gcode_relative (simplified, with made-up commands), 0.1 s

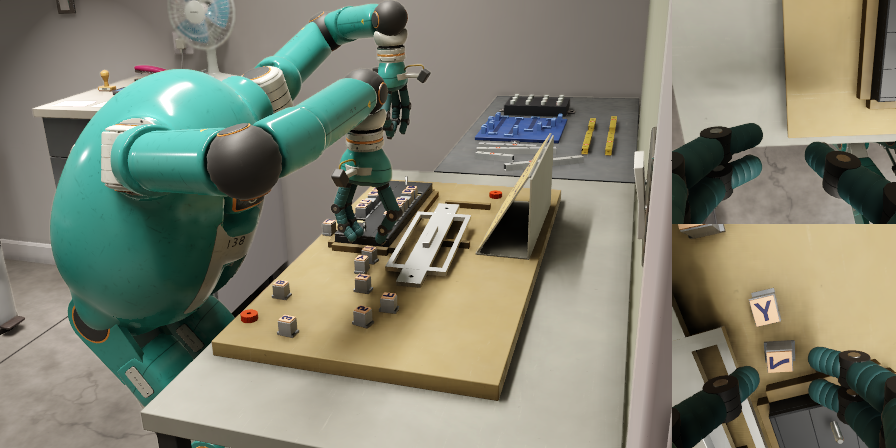R 423 -99 76, -2 1 -100, -98 21 2, 31, tips 0 -25 145, 12 24 147, -12 23 147. L 339 347 138, 1 0 -100, -10 -99 0, 27, tips 0 22 145, 12 -22 146, -12 -22 146. Base. Camera 806 -1202 539, -34 87 -36, 94 35 -6

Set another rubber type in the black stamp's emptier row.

T1 G91 G1 X0.9 Y-1.2 Z-8.0 A0.4 B-0.6 C-0.5 S22.1
T1 M100 (index) 0.0 -1.0 0.0
T1 M100 (middle) 0.0 -1.0 0.0
T2 G91 G1 X0.0 Y0.0 Z0.0 A0.0 B0.0 C0.0 S27.1
